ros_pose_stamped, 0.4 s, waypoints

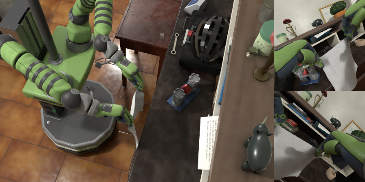R 579 -456 1400, 52 -6 -85, 85 13 51, 0, tips 18 46 145, 13 54 145, 7 35 67. L 573 -271 1379, 49 -28 -83, -80 23 -55, 0, tips 17 -38 145, 15 -52 145, 7 -35 69. Camera 739 -908 2548, -13 47 -88, 96 28 1
right_pose: {position: {x: 0.5794, y: -0.4563, z: 1.4002}, orientation: {x: 0.639, y: 0.719, z: 0.155, w: 0.222}}
right_gripper: {position: 0.0000}
right_thumb: {thumb_x: 0.0185, thumb_y: 0.0462, thumb_z: 0.1446}
right_index: {index_x: 0.0134, index_y: 0.0540, index_z: 0.1451}
right_middle: {middle_x: 0.0067, middle_y: 0.0351, middle_z: 0.0673}
left_pose: {position: {x: 0.5730, y: -0.2715, z: 1.3793}, orientation: {x: -0.559, y: 0.775, z: -0.267, w: 0.123}}
left_gripper: {position: 0.0000}
left_thumb: {thumb_x: 0.0166, thumb_y: -0.0379, thumb_z: 0.1453}
left_index: {index_x: 0.0145, index_y: -0.0521, index_z: 0.1452}
left_middle: {middle_x: 0.0067, middle_y: -0.0345, middle_z: 0.0687}

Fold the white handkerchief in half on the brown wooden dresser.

right_pose: {position: {x: 0.5876, y: -0.4790, z: 1.3814}, orientation: {x: 0.709, y: 0.674, z: 0.144, w: 0.149}}
right_thumb: {thumb_x: 0.0185, thumb_y: 0.0751, thumb_z: 0.1365}
right_index: {index_x: 0.0206, index_y: 0.0202, index_z: 0.1268}
right_middle: {middle_x: 0.0069, middle_y: 0.0360, middle_z: 0.0666}
left_pose: {position: {x: 0.5863, y: -0.2876, z: 1.3808}, orientation: {x: -0.531, y: 0.786, z: -0.262, w: 0.178}}
left_thumb: {thumb_x: 0.0176, thumb_y: -0.0717, thumb_z: 0.1376}
left_index: {index_x: 0.0202, index_y: -0.0187, index_z: 0.1264}
left_middle: {middle_x: 0.0065, middle_y: -0.0348, middle_z: 0.0671}
